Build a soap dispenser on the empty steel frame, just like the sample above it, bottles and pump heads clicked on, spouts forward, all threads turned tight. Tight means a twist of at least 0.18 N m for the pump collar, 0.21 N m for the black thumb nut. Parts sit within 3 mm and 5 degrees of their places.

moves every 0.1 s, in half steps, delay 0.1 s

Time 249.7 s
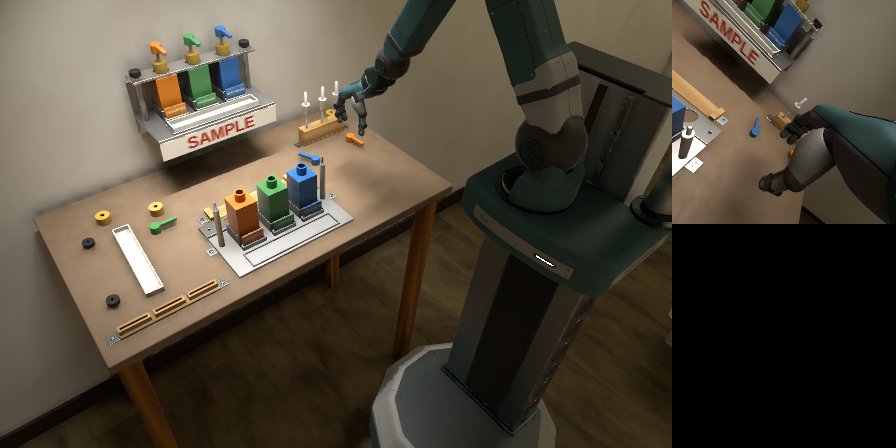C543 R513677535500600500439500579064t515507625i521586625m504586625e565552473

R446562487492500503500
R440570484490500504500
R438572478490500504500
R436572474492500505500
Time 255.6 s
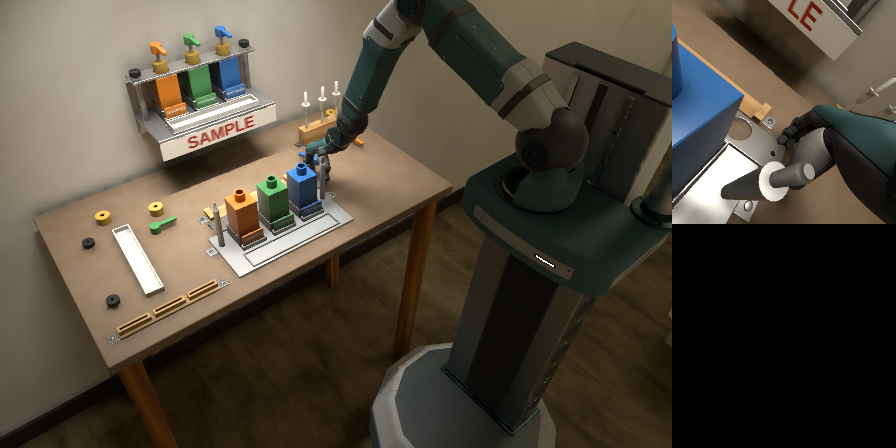C543 R491715530498599488440508579042t516517624i521572625m504576625e541582488

R530506521501500494500t499505500i500496499m500499500
R538506526501500494500
R538506526503500493500
R538506526503498493500
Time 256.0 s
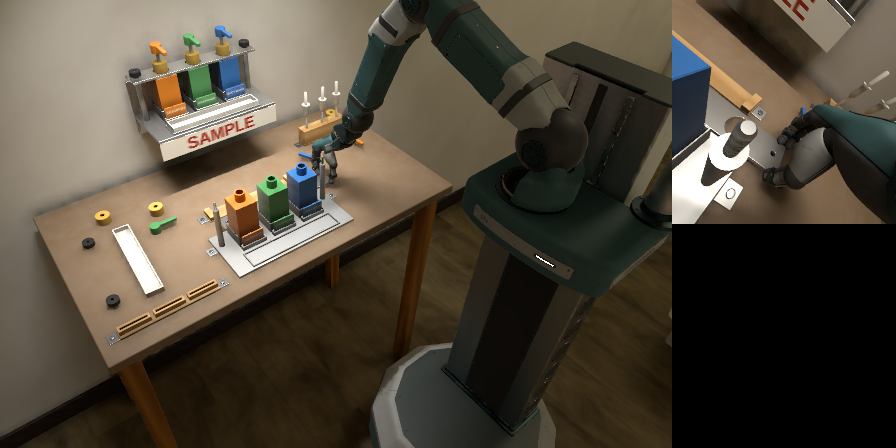C543 R497715534501599489440509579042t516516625i521572625m504575625e543582490

R538506526503500493500
R538508526501500494500
R539508525501500494500
R539508525501500494500
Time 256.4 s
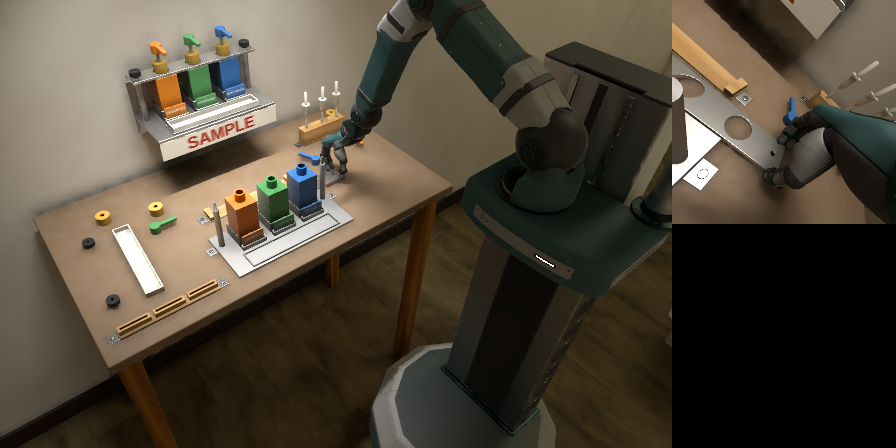C543 R504715539504600491440510579042t515516625i521572625m504575625e546582493

R541508526503500493500
R541508526503498493500
R541508526503500493500
R541508526501500494500
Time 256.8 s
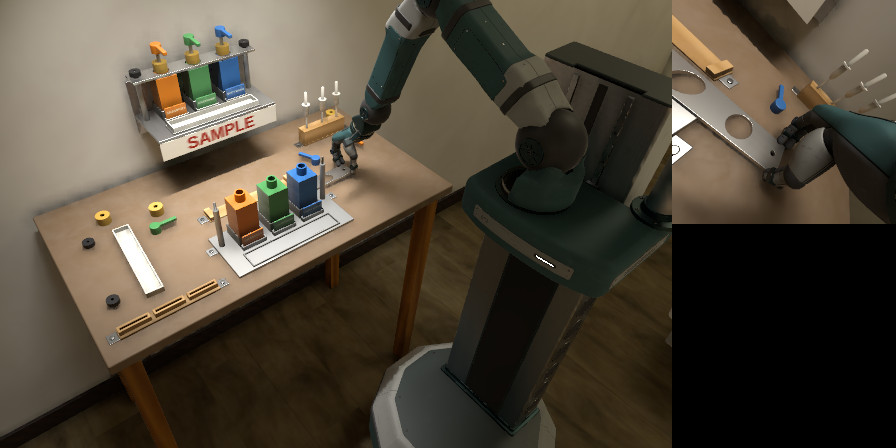C543 R512715545508600494439510579042t516516625i521572625m504575625e550581495

R541508526503500493500
R539508525
R539508525504500495500t499506499
R541508526503498493500
